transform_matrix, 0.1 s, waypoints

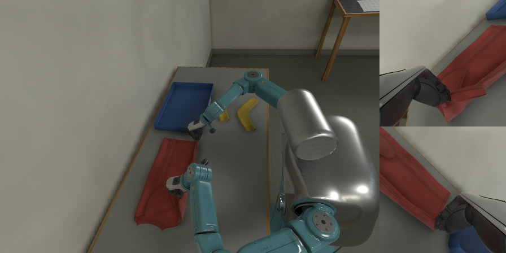R 590 -212 59, 0 0 -100, 100 1 0, 0, tips 16 37 126, 21 50 125, 8 49 125. L 579 144 123, 0 0 -100, -100 -1 0, 0, tips 15 -38 125, 21 -51 126, 5 -47 125. Base. Camera 338 530 962, 25 -65 -72, -97 -23 -12
right matrix: -0.009 1.000 -0.002 0.590 1.000 0.009 0.004 -0.212 0.004 -0.002 -1.000 0.059; gripper: 0.000; thumb: 0.016 0.037 0.126; index: 0.021 0.050 0.125; middle: 0.008 0.049 0.125
left matrix: 0.010 -1.000 -0.004 0.579 -1.000 -0.010 0.005 0.144 -0.005 0.004 -1.000 0.123; gripper: 0.000; thumb: 0.015 -0.038 0.125; index: 0.021 -0.051 0.126; middle: 0.005 -0.047 0.125
base: 0.000 0.000 0.000

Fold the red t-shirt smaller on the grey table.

right matrix: -0.004 1.000 -0.001 0.594 1.000 0.004 0.011 -0.213 0.011 -0.001 -1.000 0.060; gripper: 0.001; thumb: 0.020 0.076 0.106; index: 0.018 0.025 0.113; middle: 0.005 0.040 0.119
left matrix: 0.000 -1.000 -0.001 0.589 -1.000 0.000 -0.001 0.144 0.001 0.001 -1.000 0.126; thumb: 0.020 -0.076 0.106; index: 0.018 -0.025 0.113; middle: 0.005 -0.037 0.119
